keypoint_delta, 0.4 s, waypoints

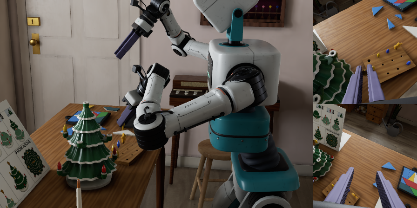R -147 296 1671, -63 76 -12, -19 0 98, 52. L -117 504 1449, -49 78 40, 63 -1 78, 12. Base. Camera 689, 0 29 96, 100 -1 0

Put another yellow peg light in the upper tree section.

R500500500500500500500500500 L471442407459500443488500453 B500500500
